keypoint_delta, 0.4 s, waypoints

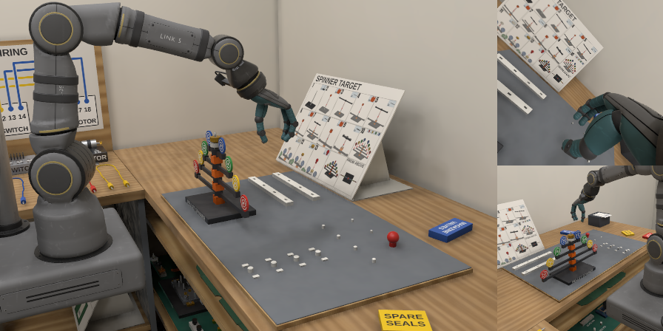R 46 280 1126, 0 100 0, 95 0 32, 34, tips 13 16 104, 20 62 105, 5 62 105. Base. Camera 487, -1 29 96, 100 4 0

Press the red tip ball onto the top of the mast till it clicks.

R617562416506500499495499503t500500500i499500500
